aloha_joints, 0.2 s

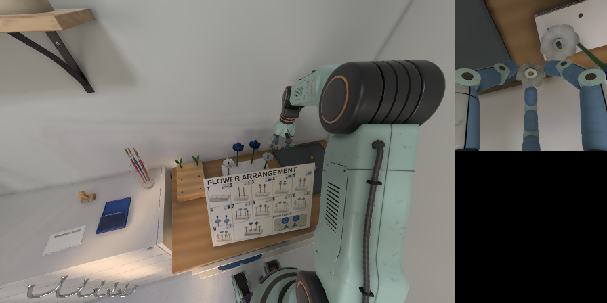R joints 22 24 90 4 57 -63, 484 -194 997, 1 0 -100, 77 64 1, 36, tips 0 -27 146, 23 13 146, -22 12 147. Torso joints 260. Base. Camera 50 188 1509, 66 -20 -72, -28 -96 0
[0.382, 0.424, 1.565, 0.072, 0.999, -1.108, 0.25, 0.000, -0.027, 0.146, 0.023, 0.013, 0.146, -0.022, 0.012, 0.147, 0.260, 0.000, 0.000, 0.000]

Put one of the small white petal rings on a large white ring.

[0.325, 0.367, 1.606, 0.060, 1.020, -1.132, 0.15, 0.000, -0.026, 0.146, 0.020, 0.012, 0.145, -0.020, 0.011, 0.146, 0.259, 0.000, 0.000, 0.000]
